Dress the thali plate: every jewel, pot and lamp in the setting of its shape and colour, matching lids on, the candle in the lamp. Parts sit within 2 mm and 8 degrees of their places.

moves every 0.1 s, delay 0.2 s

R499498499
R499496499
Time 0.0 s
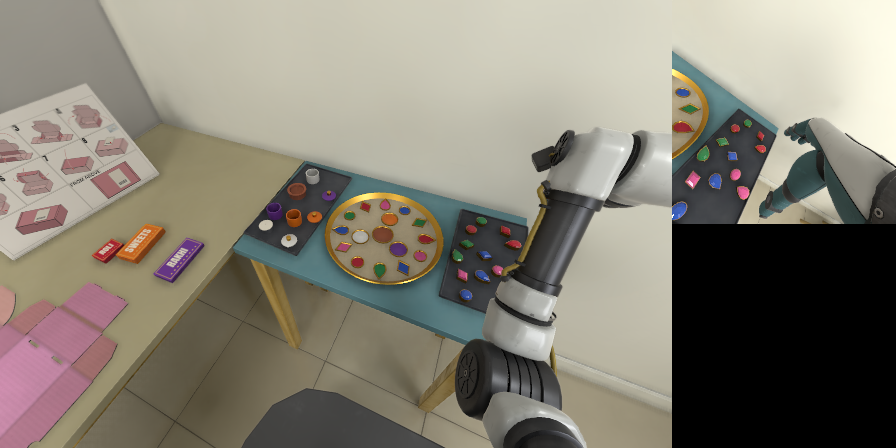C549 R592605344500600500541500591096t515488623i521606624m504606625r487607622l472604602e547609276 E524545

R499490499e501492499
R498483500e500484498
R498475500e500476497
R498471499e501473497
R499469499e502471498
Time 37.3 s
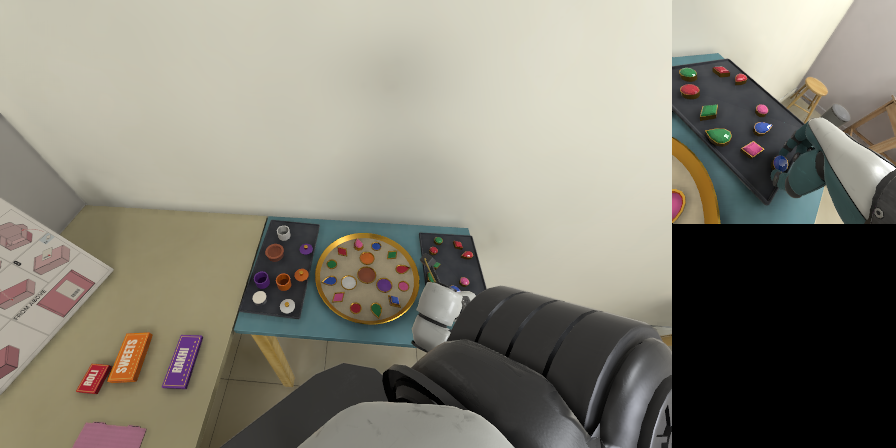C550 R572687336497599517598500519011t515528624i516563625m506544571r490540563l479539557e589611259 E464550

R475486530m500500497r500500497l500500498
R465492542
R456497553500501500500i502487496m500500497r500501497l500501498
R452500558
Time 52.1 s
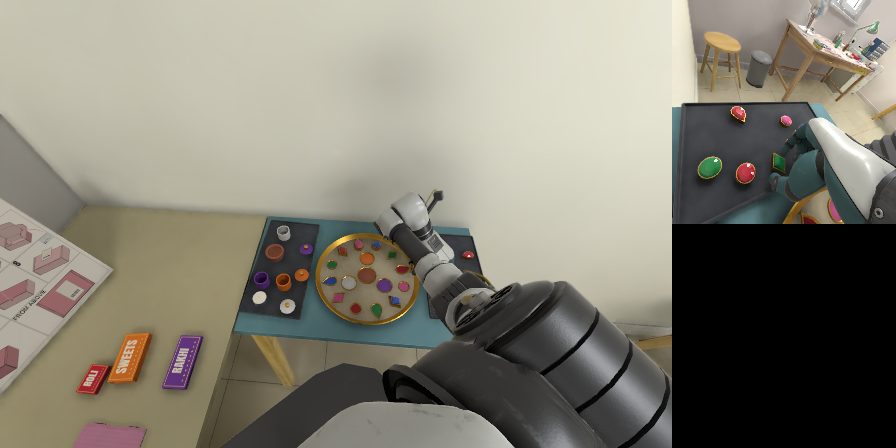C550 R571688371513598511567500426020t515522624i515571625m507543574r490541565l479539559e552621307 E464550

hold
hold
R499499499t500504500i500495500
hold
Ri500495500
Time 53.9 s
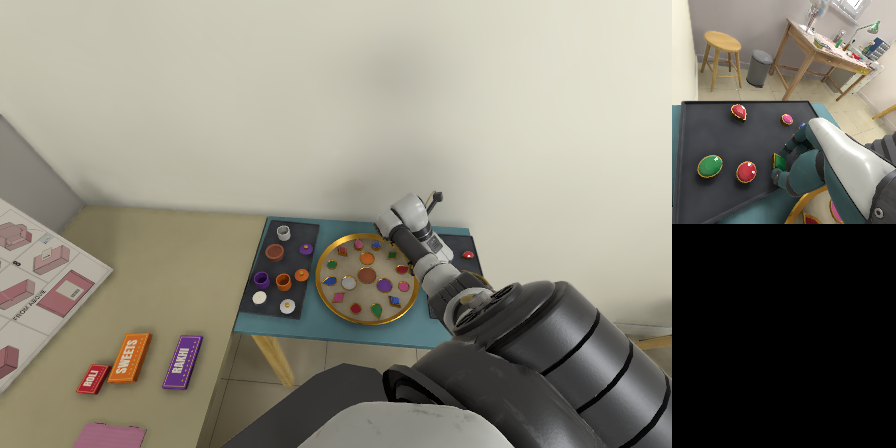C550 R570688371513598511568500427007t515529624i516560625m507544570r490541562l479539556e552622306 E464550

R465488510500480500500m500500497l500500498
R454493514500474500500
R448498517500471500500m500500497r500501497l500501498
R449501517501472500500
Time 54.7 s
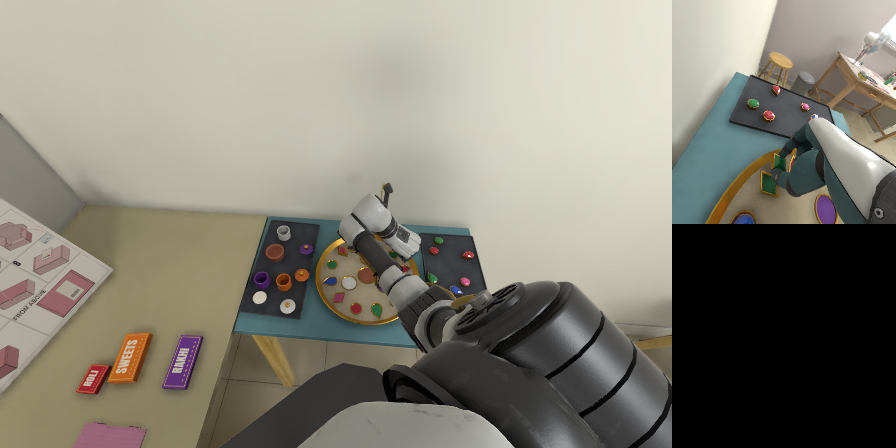C550 R543685380505598517596500471008t515529624i516560625m507544564r490541557l478541552e536627302 E464550

R497501500500499500500
R499499499
hold
hold
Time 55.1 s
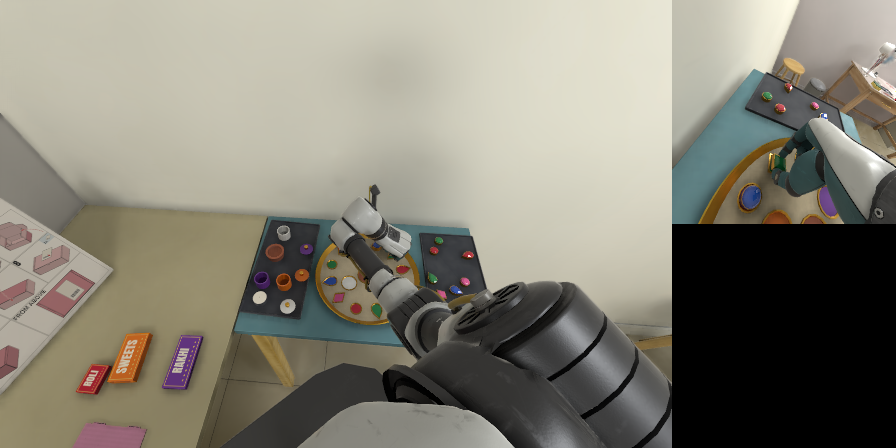C550 R540686381504599517597500477008t515529624i516560625m507545563r490542556l478541551e534627302 E464550

hold
R500500498501501500500
R501502498501503500500
R501504497500504500500
R501504498
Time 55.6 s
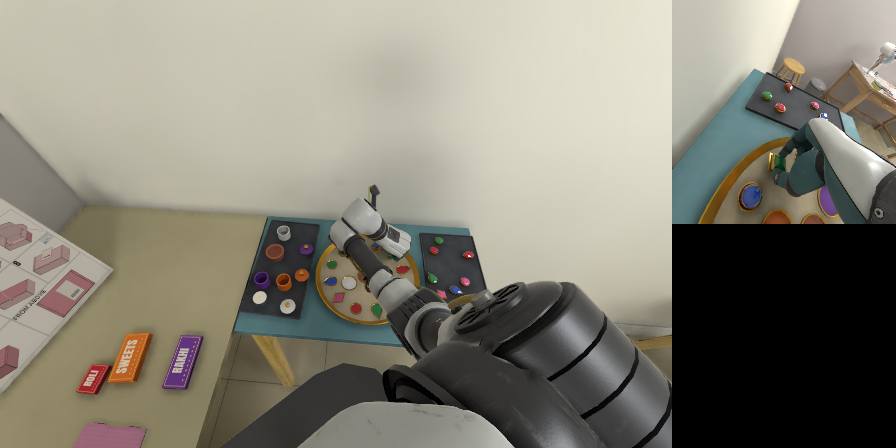C550 R540686381504598517597500476008t515529624i516560625m507545563r490542556l478541551e534628302 E464550

R500504499500502500500
R500503499
R499501499
hold
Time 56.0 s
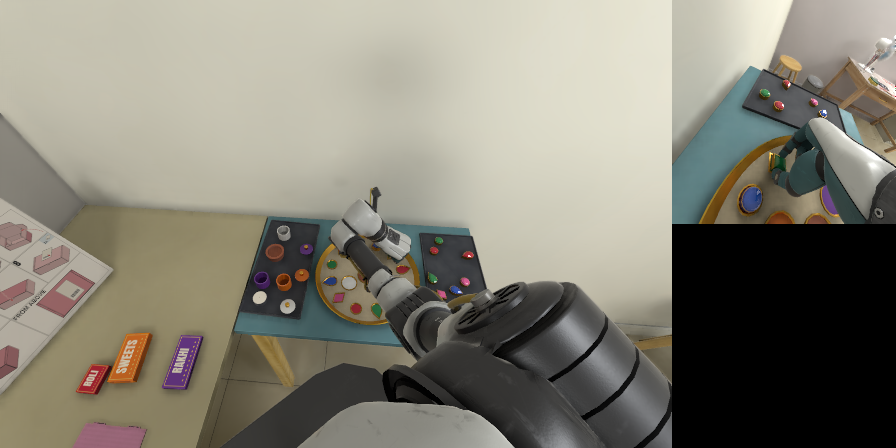C550 R541689381505598517596500472008t515529624i516560625m507545563r490542556l478541551e533627303 E464550

hold
Rt501507498i501494498
Rt500501500i500500501
R500499499t500498500i500502500
Rt500496500i500504500
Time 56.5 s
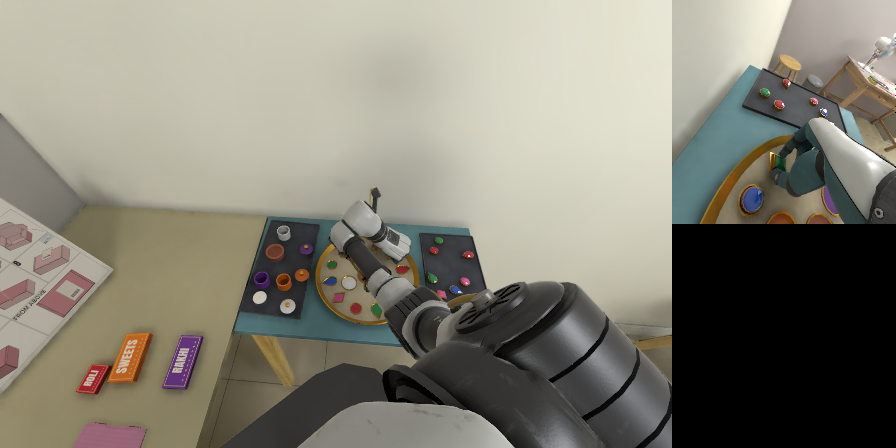C550 R541689381505598517596500472009t515529624i516561626m507545563r490542556l478541551e533627303 E464550

R500495499t500491500i499511499m500500502r500499502l500500501
R500491499t500491500i499513499m500497504l500499504
R500486499t501496500i500508500m500499506r500499506l500499503
R502484497500499500500i500502500m499500506r500499504l501498505
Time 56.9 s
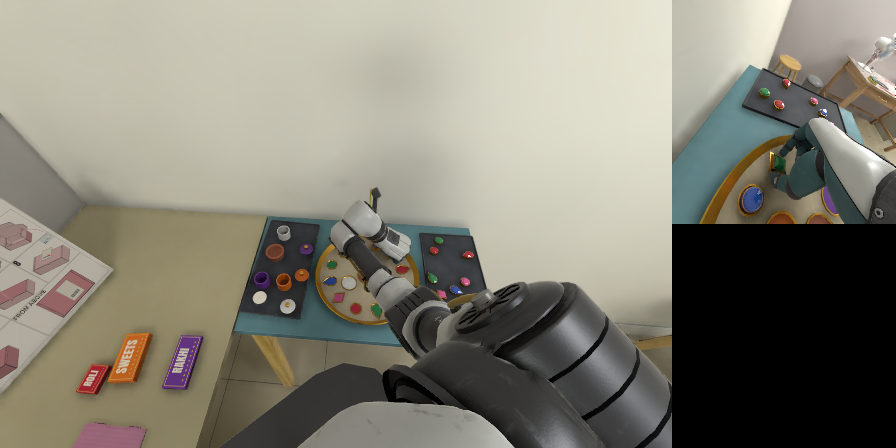C550 R541688381505598517596500472021t514521624i515570625m507544565r490541558l478541553e533627302 E464550

R507486493499496500500t500502500m499500506l501500503
R515491487497493500500m500500505r500500502
R526496478495489501500t500501500r500500502l500500502
R536497470493486501500r500500502
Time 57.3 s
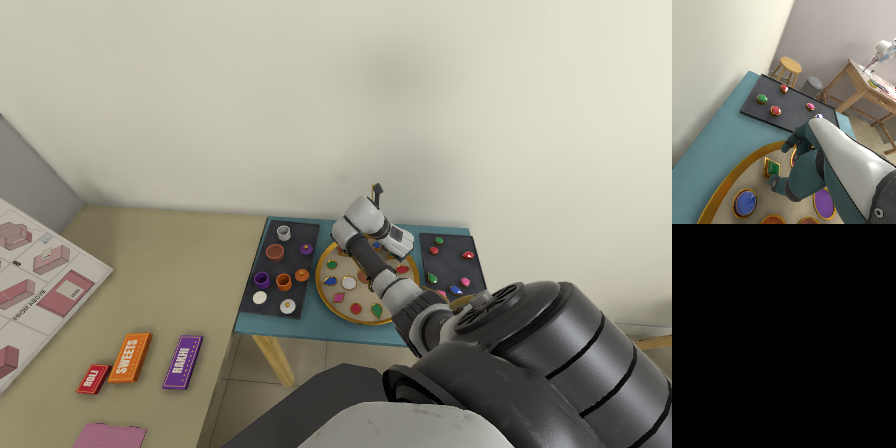C550 R543683379504599516597500477022t515521624i515573625m506543572r490540562l479540557e538628300 E464550

R542498464492483501500m500500501r500500502
R542499464491483501500r500500502
R537500469492485501500r500500502l501499501
R529500476494488500500
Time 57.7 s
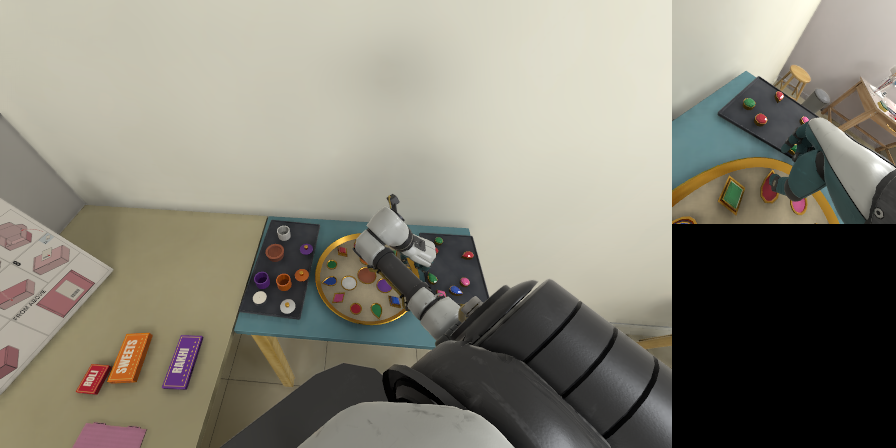C550 R558683367500600506600500496022t515521624i515573625m507543574r490540565l478540559e560627289 E464550

R517500485496492500500
R508500492
hold
hold
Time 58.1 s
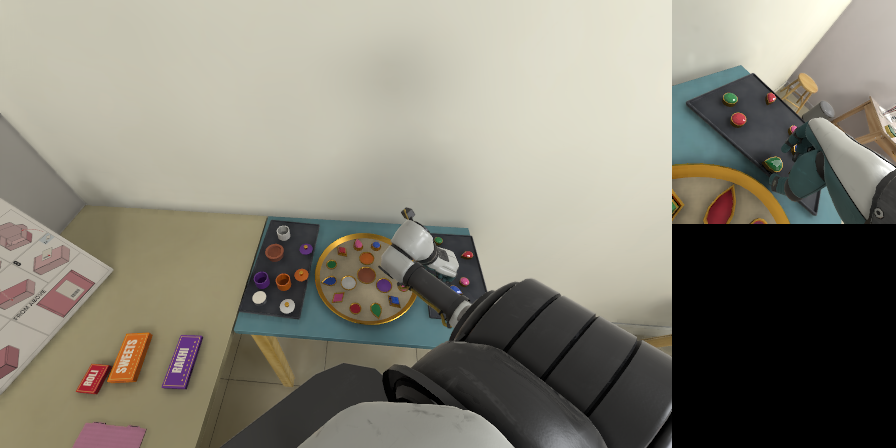C550 R566684360499600500600501509022t515521624i515573625m507543574r490540566l479539560e572622284 E464550

R499498500500500499500
hold
hold
hold
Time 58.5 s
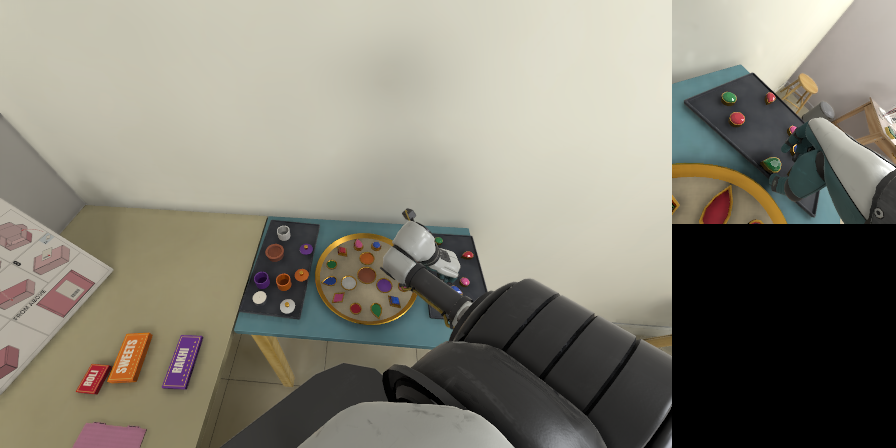C550 R566684359500600500600500509022t515521624i515573625m507543574r490540566l479539560e572622283 E464550

hold
hold
R498499500
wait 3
R499501501
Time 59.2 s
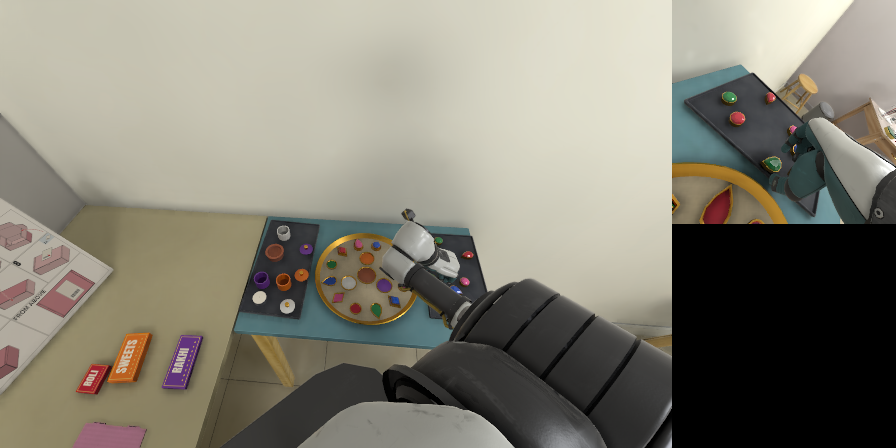C550 R566684359500600500600500509022t515521624i515573625m507543574r490540566l479539560e572623283 E464550

R499504501
R499507501
R499508500
R499507500
R499505500
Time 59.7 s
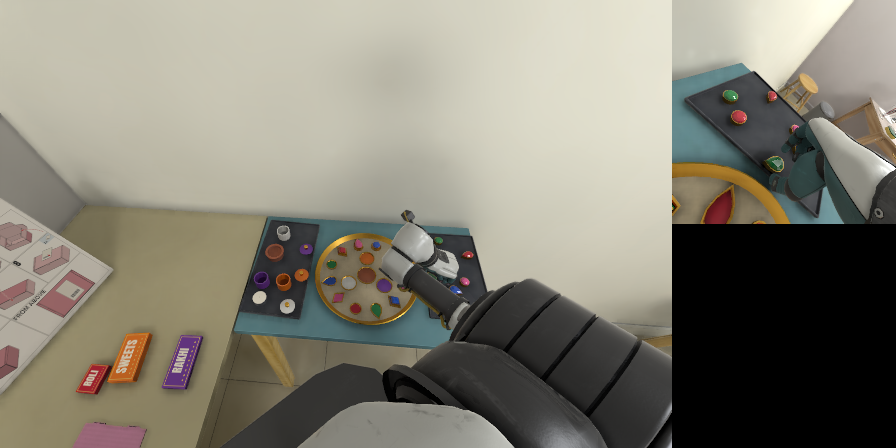C550 R566686360500600500600500509022t515521624i515573625m507543574r490540566l479539560e570624283 E464550

R499503500
hold
hold
hold
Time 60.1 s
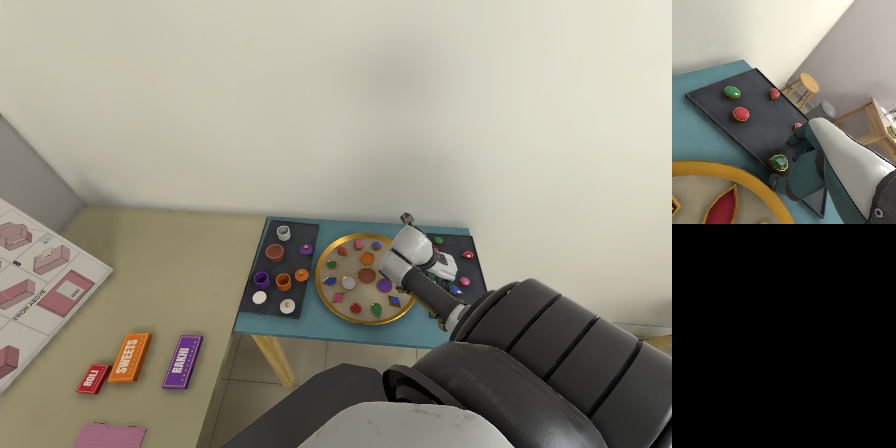C550 R566688360500600500600500509022t515521624i515573625m507543574r490540566l479539560e569624283 E464550

R500499499t500505500i500496500
hold
Ri500496500
Rt500504500i500496500
R499499499t500504500i500496500
Rt500504500i500496500
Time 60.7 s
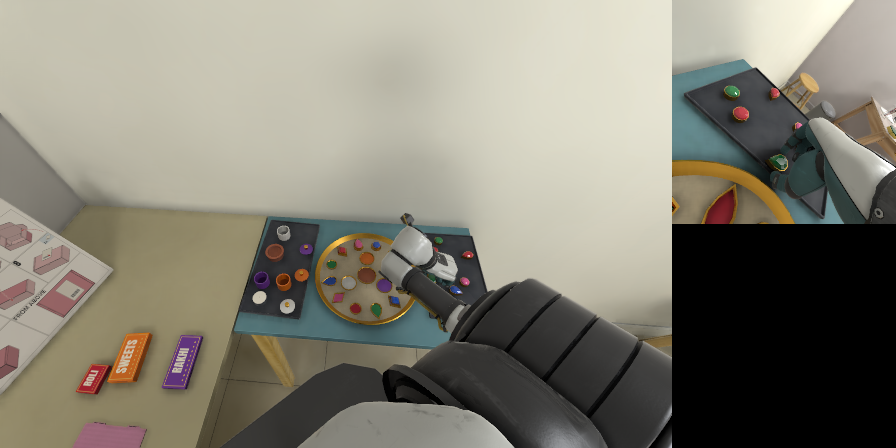C550 R566689360500600500600500509016t515525624i515569625m507543574r490540566l479539560e569624283 E464550

Rt500505500i500496500
Rt500505500i500496500
Rt500503500i499500500
R500498500t500505499i501496499
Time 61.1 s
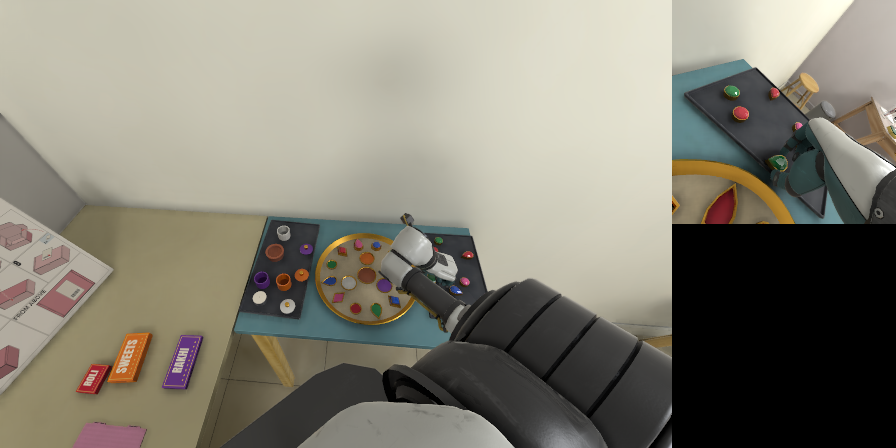C550 R566688360500600500600500509011t515528625i515565625m507543574r490540566l479539560e569624283 E464550

R499495499499499500500t501510497i502491497m500500497r500500497l500500498
R498490499499497500500t501514496i502487496
R495484498500492500500m500500497r500500497l501500497
R491481496500485500500i502487496m500500497r500500497l501501497
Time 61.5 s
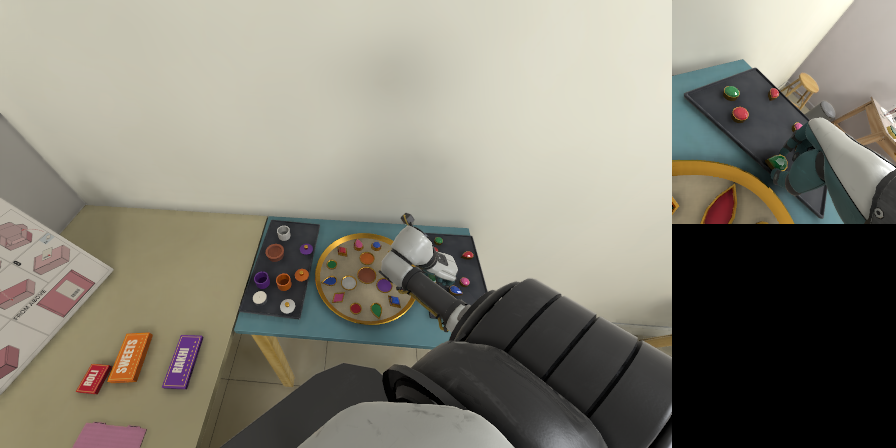C550 R566688359500600500600500509009t515530625i516564625m507543572r490540565l479539559e570624283 E464550

R486485493500474500500m500500497r500500497
R481491491500466500500m500500497r500500497l500500498
R479496490500460500500m500500497r500500497l500500498
R477498489500458500500
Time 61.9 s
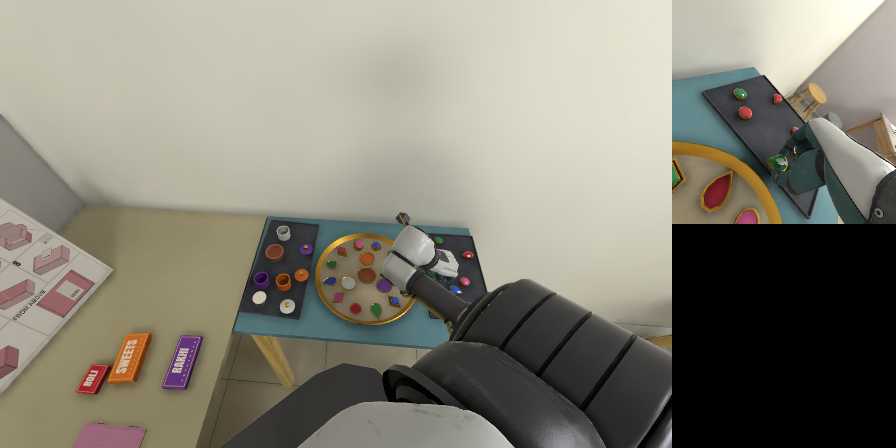C550 R563682358500600499594500533008t515530625i516564625m507543569r490540561l479540555e576621277 E464550

R477499489500457501500t501513496m500500497r500501497l500501498
R477499488500456501500
R477499489500456501500
R477499489500457500500m500501498r499501499l500501499
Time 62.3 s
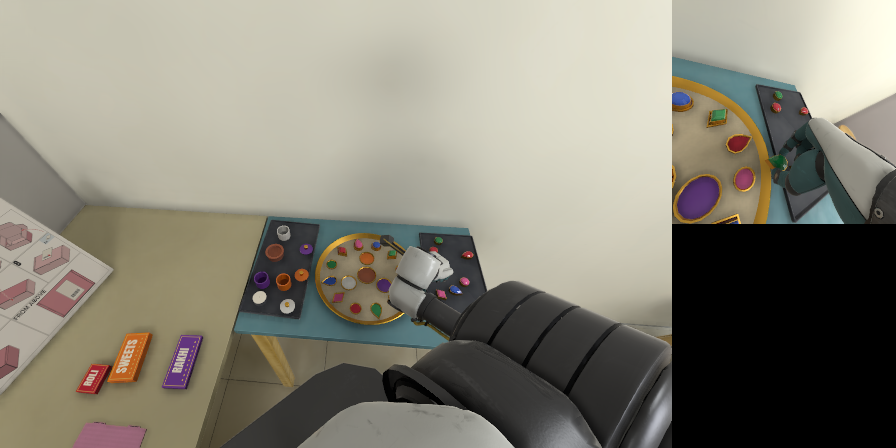C550 R554682354500600499564500577008t515530624i516564625m507544565r491540558l479540553e584617268 E464550

R477499490501458500500
R478499489500458501500
R478499490500459501500m500501499r500501499l500501499
R479499490500460501500
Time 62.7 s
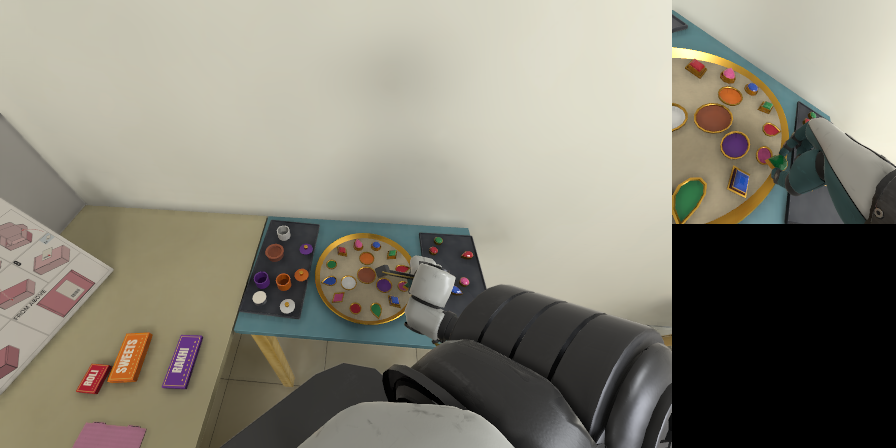C550 R546682350501600500513500599009t515530624i516564625m507544563r490541557l478541552e592609265 E464550

R480499491500462500500
R481499491500463500500
R481499491500465500500
R481499492500466501500
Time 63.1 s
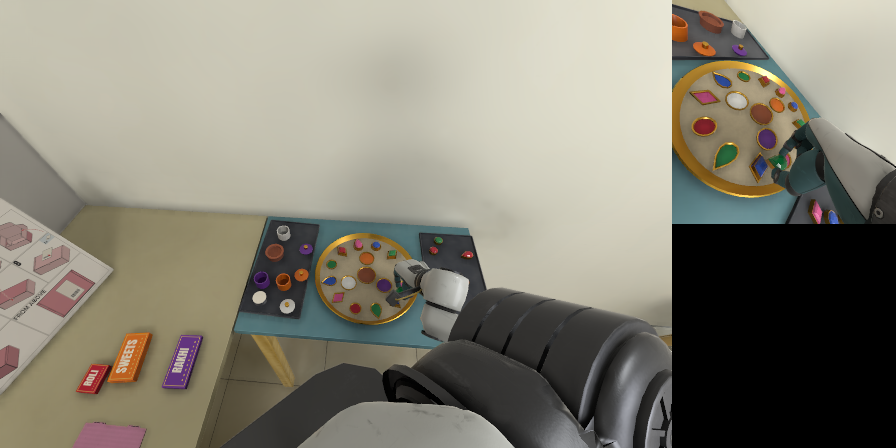C550 R539682346501600500462500593009t515530624i516564625m507545562r490542556l478542551e597602268 E464550

R482499492500467500500
R483498492500468500500
R483498492500469500500
R484499493499470500500
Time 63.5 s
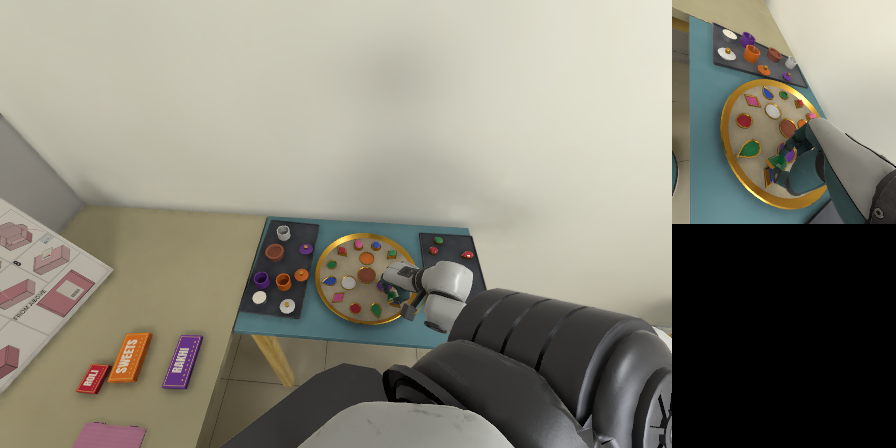C550 R532682342500600500426500567009t515530624i516564625m507545562r490542556l478542551e599598275 E464550

R485502493499471500500
R486504493500472500500
R487506493500476500500
R489507494500481500500
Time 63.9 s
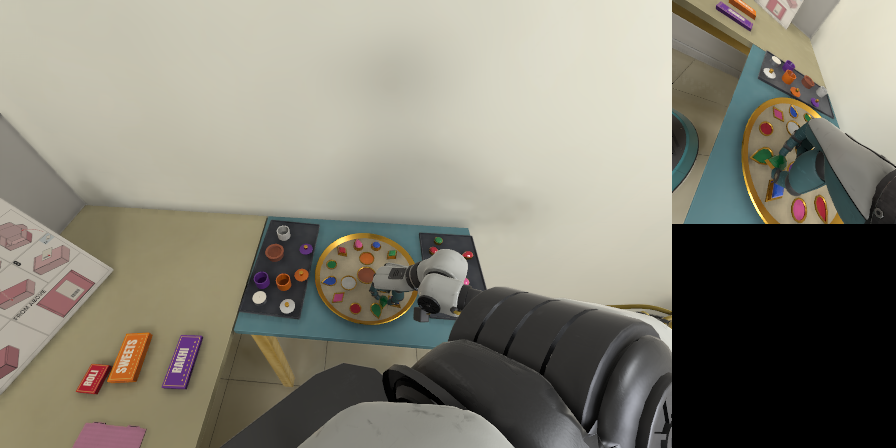C550 R527683339500600500406500535009t515530624i516564625m507545562r490542556l478542551e598598281 E464550

R492506496499488500500
R495504498500493500500
hold
hold
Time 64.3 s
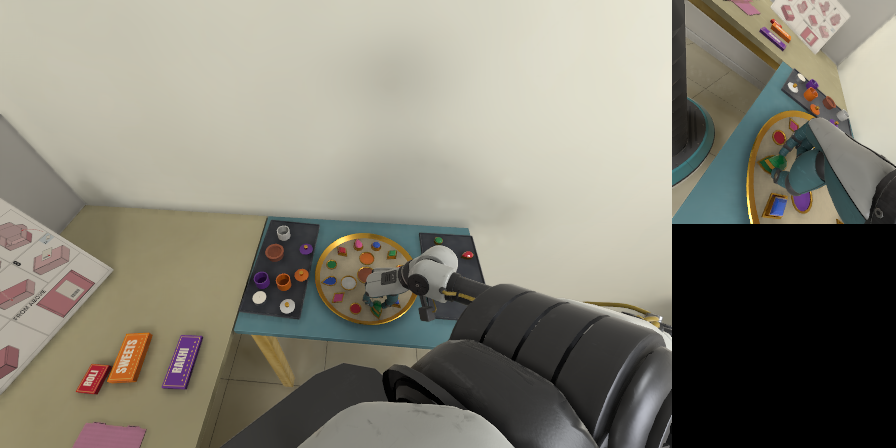C550 R524685338500600500401500513009t515530624i516564625m507545562r490542556l478542551e594603282 E464550

R499499500
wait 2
R499500500
R499503500499499500500
R499505500499498500500
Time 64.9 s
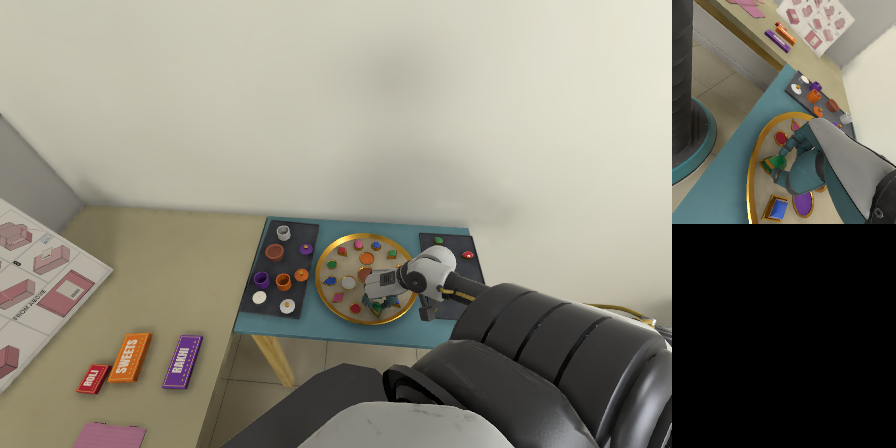C550 R523686338500600501401500511009t515530624i516564625m507545562r490542556l478542551e594603282 E464550

R499505501t502513496r500501500
R500505500
R499504500
R499503500
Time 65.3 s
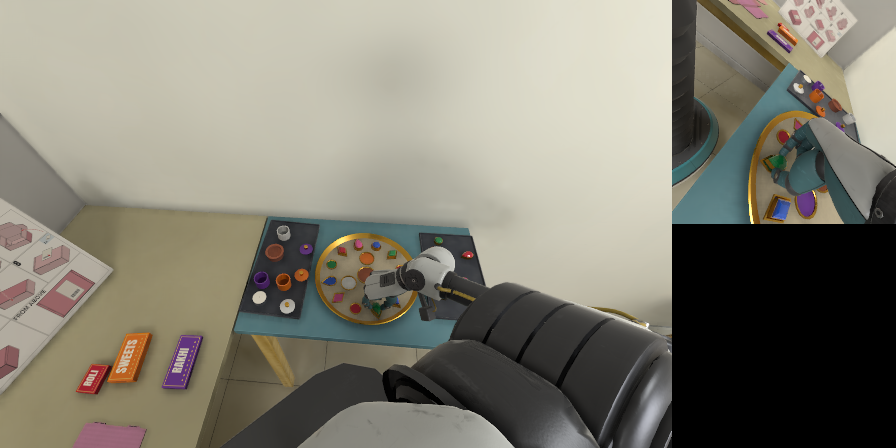C550 R524688338500600500400500509009t516530624i516564625m507545562r490543556l478542551e592606281 E464550

hold
hold
Rt501510498i501491498
Rt500503499i500497499
R500499500t500499500i500501500
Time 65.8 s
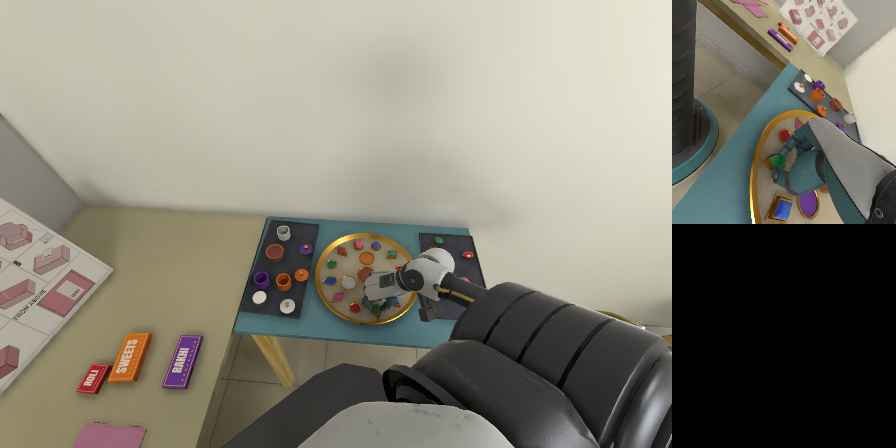C550 R524689338500600500400500509010t516530624i516564625m507545562r490543556l478542551e592607281 E464550

Rt500497500i500503500
R499496500t500495500i500505500
R498491500t500491500i500508500m500499505r500498504l501498502
R499486500t499493500i499506500m500498507r500499503l500499502
R501484502500501499500t499496500m500499508r500498507l501498506
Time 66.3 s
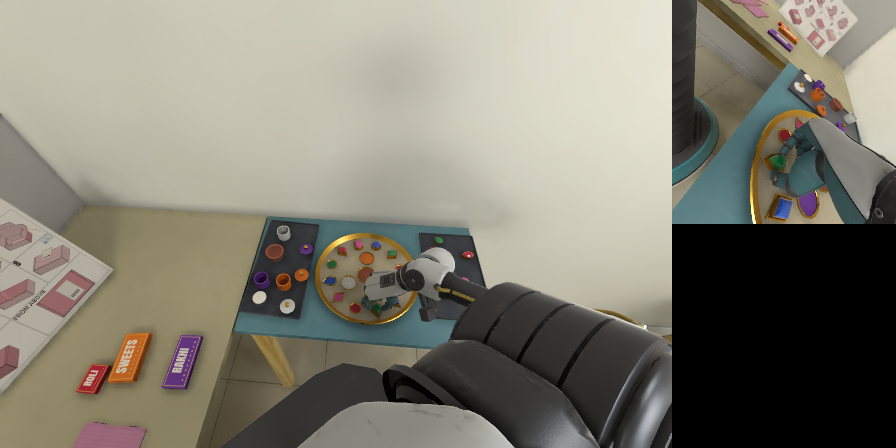C550 R524688338500600500400500509018t516524624i516570625m507545563r490542557l478542551e592605281 E464550

R508487508500504499500m499500506l500499503
R516492517500508500500m499500505r500500504
R528497528500513500500r500500502l500499503
R538498538500517500500m500500502r500500502
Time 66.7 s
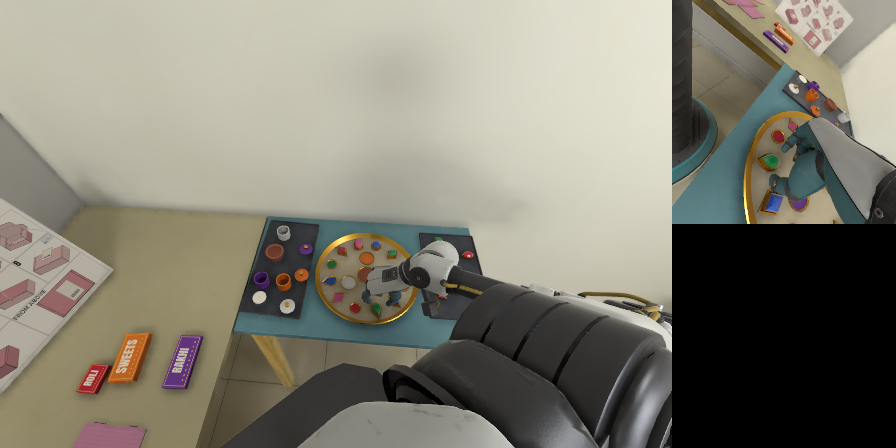C550 R527683341501600500401501514023t515520624i515573625m506544572r490541563l478540556e597597287 E464550

R546499546500521500500
R550499550500523500500i500499500r500500502l500500502
R552499551500524500500
R552498551500524499500
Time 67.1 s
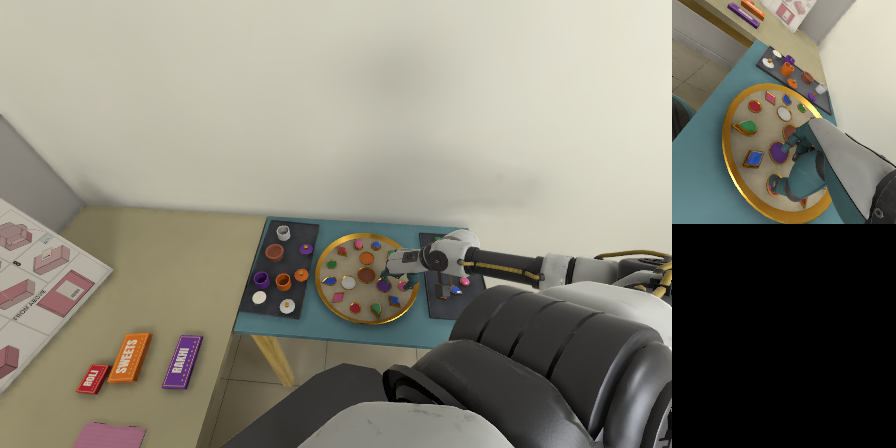C550 R543683357500600499408500538023t515520624i515574625m506543574r490541565l478539559e599585296 E464550

R550498549500524499500
R548499547501523499500
R540500538501519500500
R531500529500514500500
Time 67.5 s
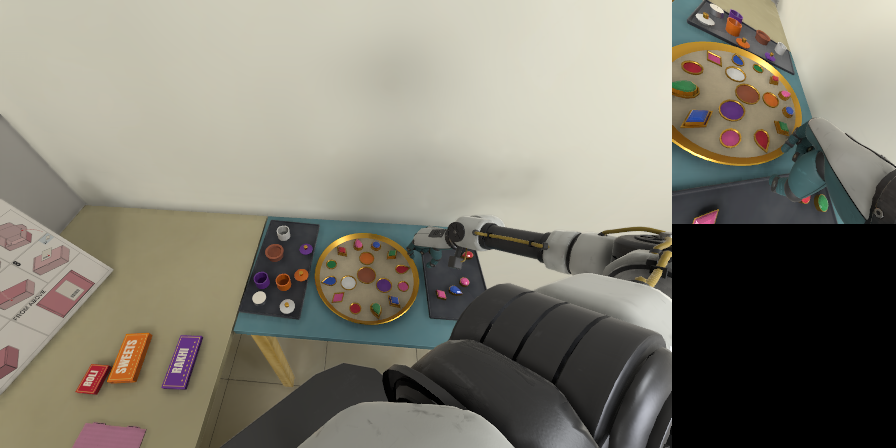C550 R563683376500600499424500565023t515520624i515573625m506543574r490541566l478539560e597585301 E464550

R518500518500509499500
R508500509500505499500
hold
R500498500
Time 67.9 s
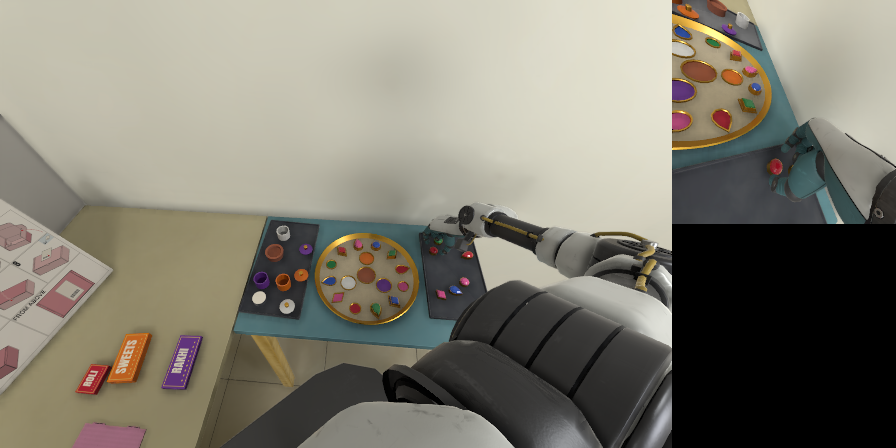C550 R572684384500600499434500575023t515520624i515573625m506543574r490541566l478539560e594589302 E464550

hold
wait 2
R498501499
R498503499
R498506499501500500500
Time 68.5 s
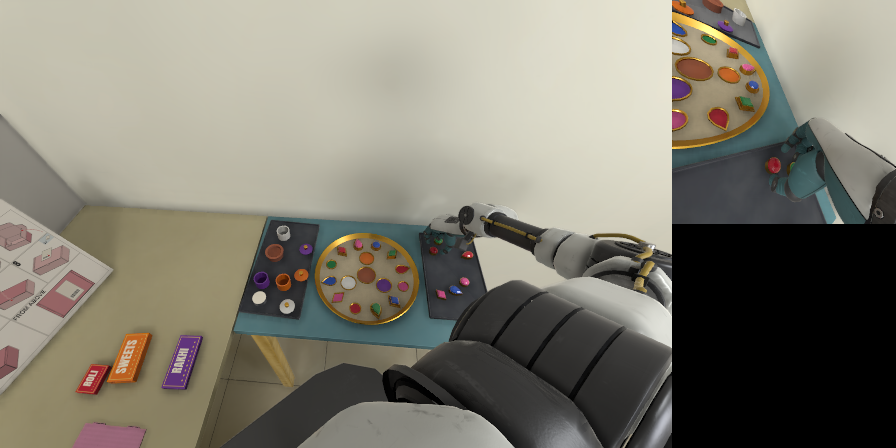C550 R572684385500600499434500576023t515520624i515573625m506543574r490541566l478539560e594590302 E464550

R498507499
R498507499
R498505499
R498503499
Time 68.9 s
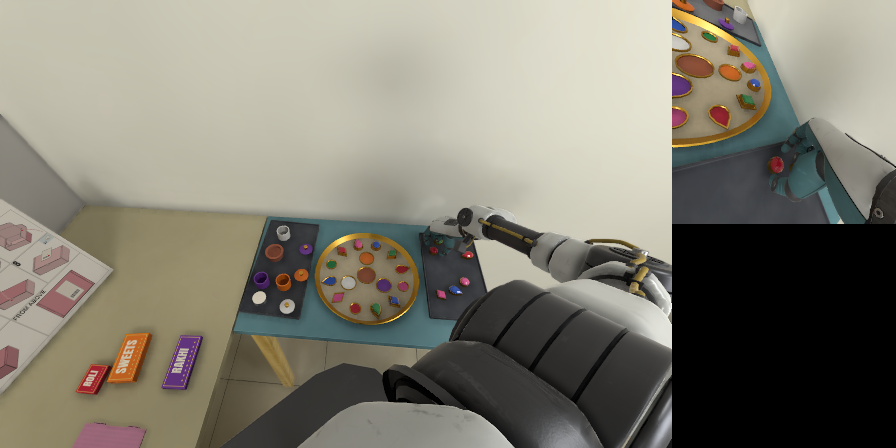C550 R572687384500600500434500575023t515520624i515573625m506543574r490541566l478539560e592594301 E464550

hold
hold
hold
hold
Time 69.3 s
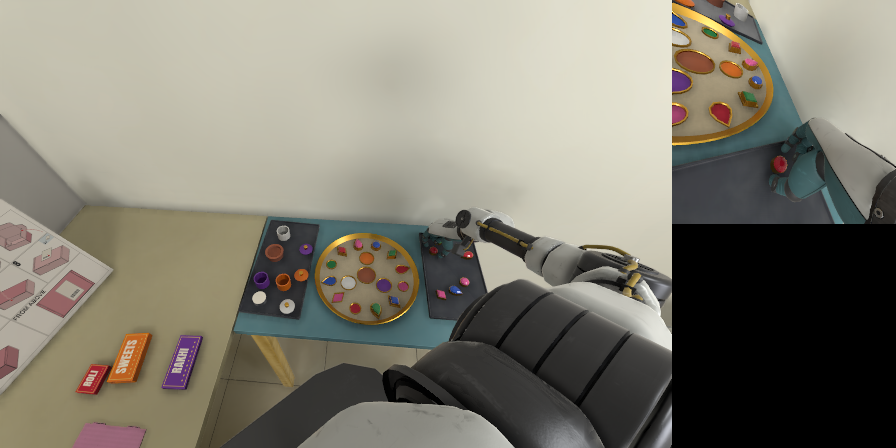C550 R572689384500600500434500575023t515520624i515573625m506543574r490541566l478539560e591595301 E464550

hold
R499497499
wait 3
R499499500t500505500i500496500
hold
Rt500505500i500496500
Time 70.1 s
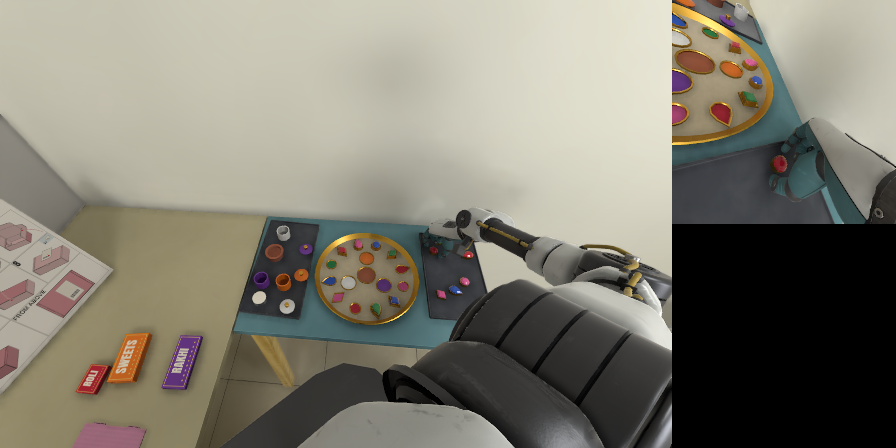C550 R572688384500600500434500575023t515520624i515573625m506543574r490541566l478539560e592595301 E464550

Rt500504500i500496500
Rt500504500i500496500
Rt500504500i500496500
Rt500504500i500496500
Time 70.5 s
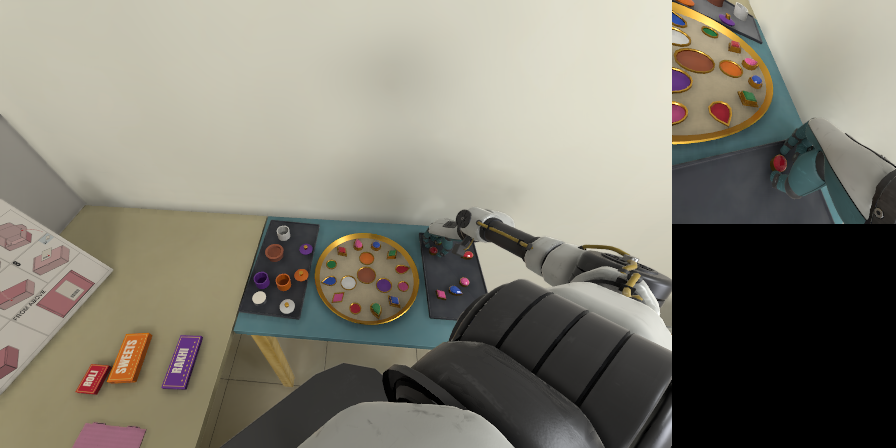C550 R572689385500600500434500575014t515526624i515568625m506543574r490541566l478539560e591595301 E464550

R499499499t500501500i500498500
Rt501506498i501494498m500500499r500500498l501501499
R499498499t501511497i502489497m500500497r500500497l501500497
R498494498t501512496i502488496
R495488497500501499500t501512497i501488497m500500497r500500497l501500497
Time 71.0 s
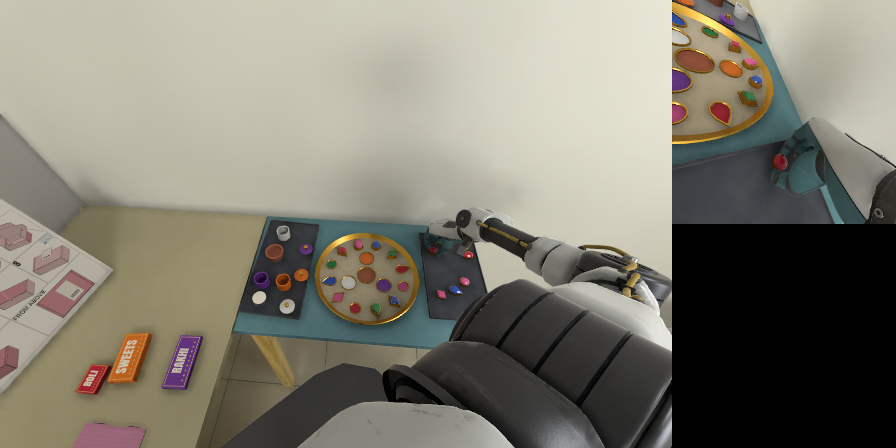C550 R572689385500600500434500575011t515529624i516566625m506544574r490541565l479539559e591595301 E464550

R489484492m500500497r500500497l501500497
R481483487m500500497
R472487480m500500497r500500497l500500498
R465492474
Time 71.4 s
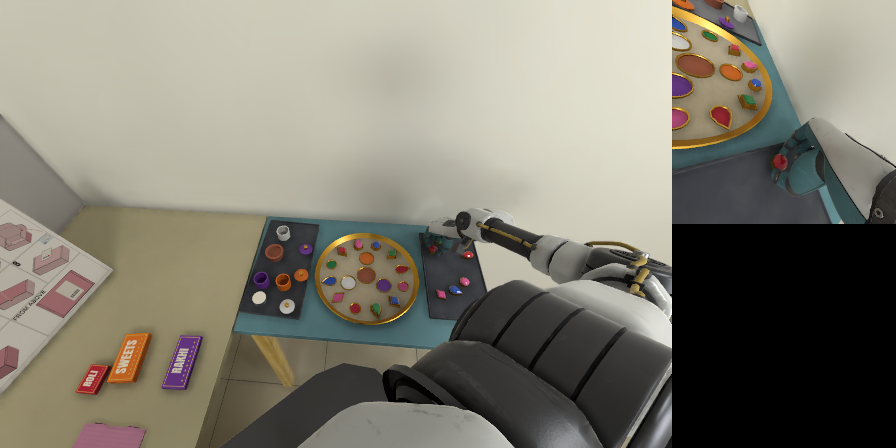C550 R570685383501600500435500576010t515529624i515565625m506544570r490540562l480539555e596589300 E464550

R459496470m500500497r499500497l500500498
R456497467
R452498465m500500497r500501498l500501498
R449498463
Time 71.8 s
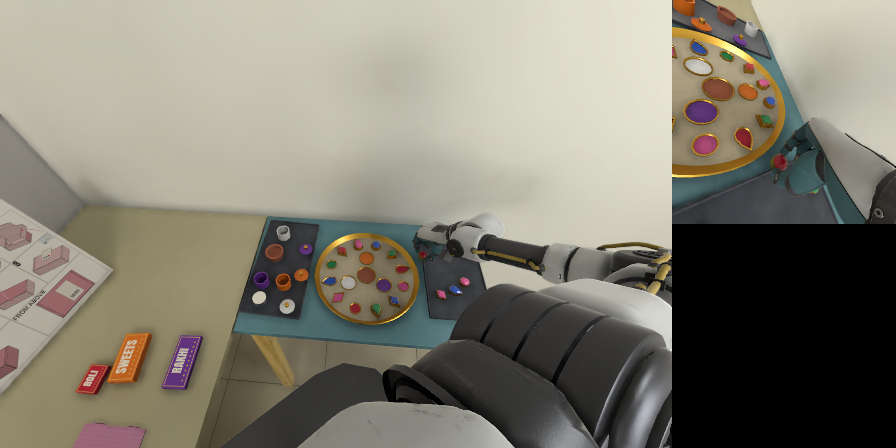C550 R557683373501600500435500576010t515529624i515565625m506544566r490540559l479539553e599589293 E464550

R445498461
R442497459m500501498r499501499l500501499
R439498456
R439499456
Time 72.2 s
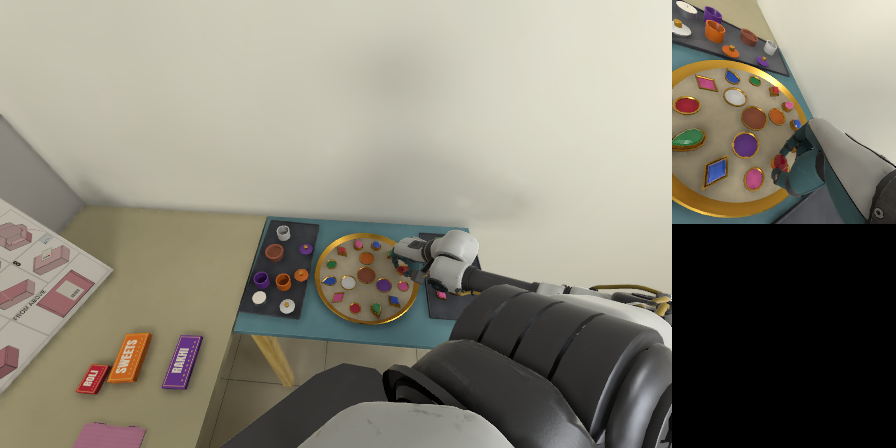C550 R538683359501600500435500576010t515529624i515565625m506544564r490541557l479540552e595603280 E464550

R444501460r500501499l500501500
R452503466
R466505476
R479506486
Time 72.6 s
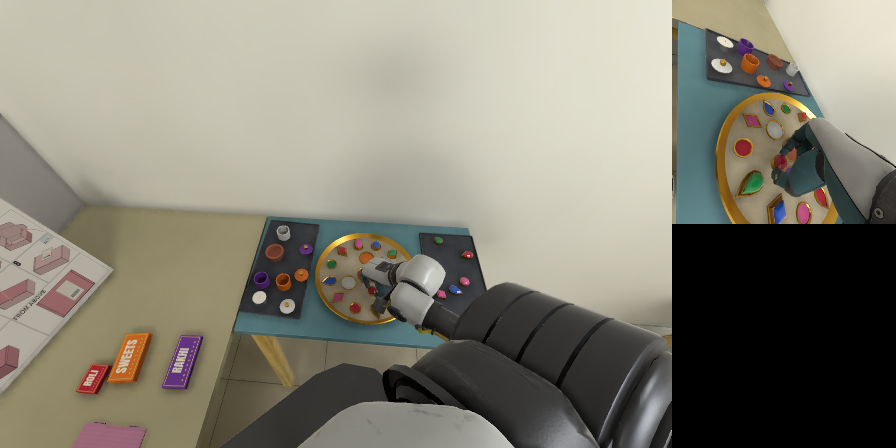C550 R517683344501600501435500576010t515529624i515565625m506545562r490542556l478541551e576622260 E464550

R491506495
R497505498
R499502500
hold
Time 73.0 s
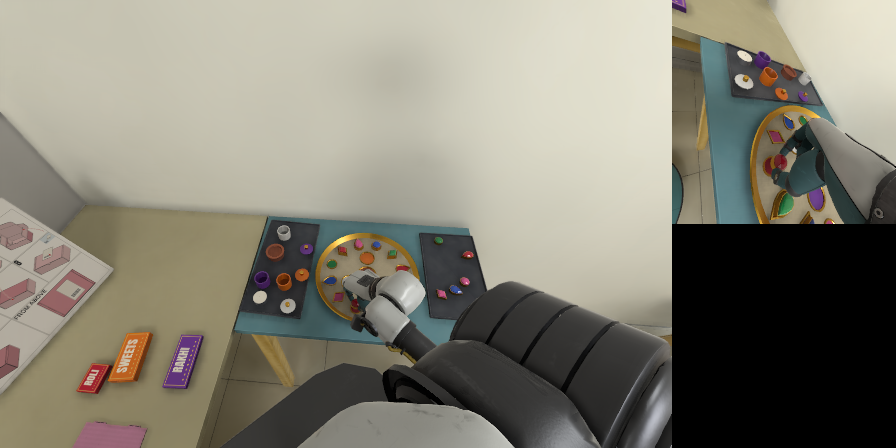C550 R510685339501600500435500576010t515529624i515565625m506545562r490543556l478542551e568627254 E464550

hold
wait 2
R499500501
hold
hold
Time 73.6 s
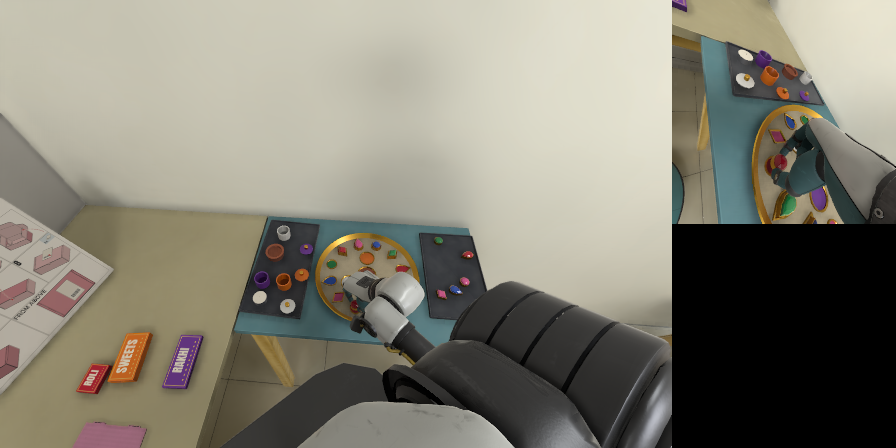C550 R510686338501600500435500576010t515529624i515565625m506545562r490543556l478542551e568627254 E464550

hold
R498500500
R499502500
R499504499
R500505499
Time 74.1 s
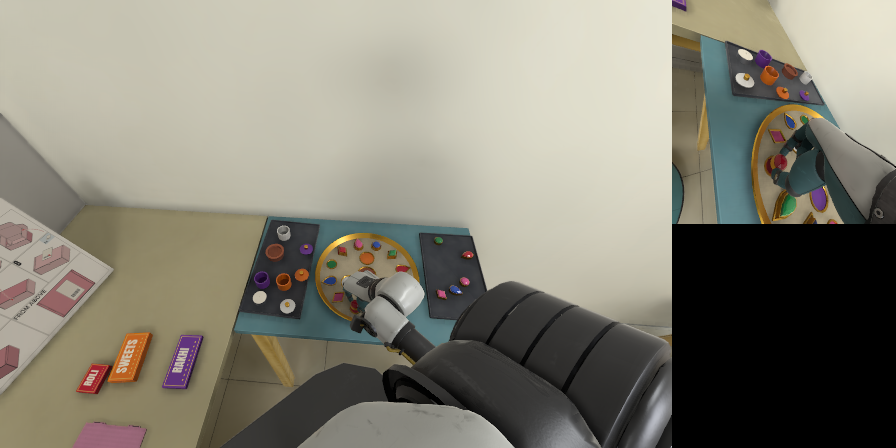C550 R510686339501600500435500576010t515529624i515565625m506545562r490543556l478542551e567627254 E464550

R499505499499500501500
R499504500
R499503500
R499502500
